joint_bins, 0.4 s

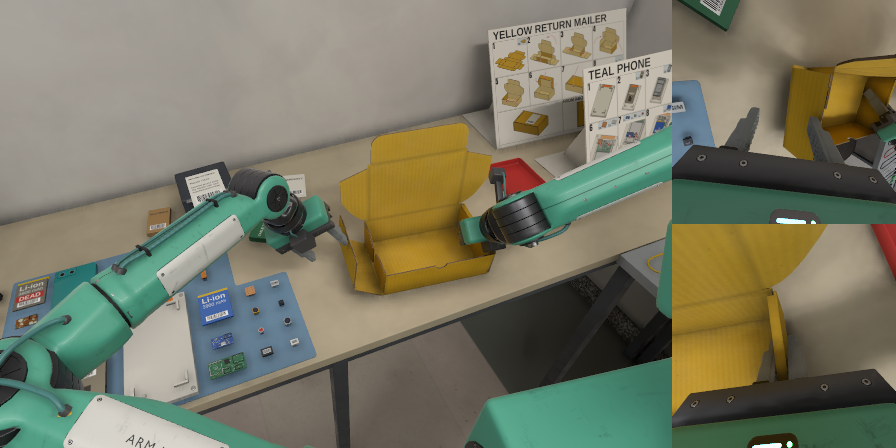R joints 114 26 -120 120 -121 67 -77, 583 -72 25, 61 1 -79, 2 -100 0, 9. L joints 110 63 -105 113 112 -62 44, 555 238 92, 16 -48 -86, -6 -88 48, 61. Torso joints 452. Base. Camera 15 308 687, 70 -12 -70, -20 -98 -3

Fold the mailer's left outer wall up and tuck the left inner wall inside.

128 128 128 127 129 128 127 14 126 113 129 141 93 156 155 190 128 128 128 128
